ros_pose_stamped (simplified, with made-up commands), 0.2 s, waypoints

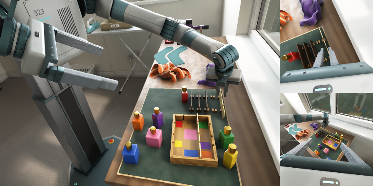R 475 -161 459, 36 71 -60, 74 -61 -28, 128. L 696 323 97, -2 40 -92, 100 4 0, 20. Camera 775 -442 636, -49 67 -56, 85 50 -15
right_pose: {position: {x: 0.4749, y: -0.1614, z: 0.4590}, orientation: {x: -0.834, y: -0.326, z: -0.333, w: 0.295}}
right_gripper: {position: 0.1280}
left_pose: {position: {x: 0.6958, y: 0.3235, z: 0.0966}, orientation: {x: -0.677, y: -0.707, z: -0.141, w: 0.148}}
left_gripper: {position: 0.0202}

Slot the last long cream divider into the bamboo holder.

right_pose: {position: {x: 0.4747, y: -0.1616, z: 0.4590}, orientation: {x: -0.834, y: -0.326, z: -0.334, w: 0.294}}
left_pose: {position: {x: 0.6976, y: 0.3373, z: 0.0918}, orientation: {x: -0.611, y: -0.767, z: -0.121, w: 0.155}}
